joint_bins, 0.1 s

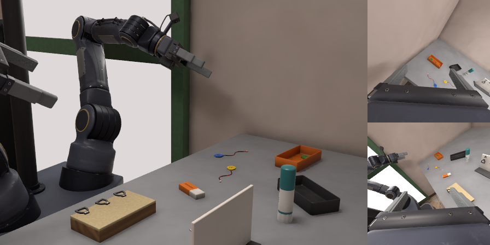R joints 15 0 -11 79 43 103 109, 384 -275 234, 23 85 -48, 84 -42 -35, 110. L joints -14 -29 9 123 -61 40 -105, 393 257 199, 90 15 -41, 30 -89 34, 110. Torso joints 280. Camera 936 -723 340, -51 82 -25, 85 53 1

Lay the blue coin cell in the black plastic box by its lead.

128 128 128 128 128 128 128 255 128 129 128 128 128 128 128 255 128
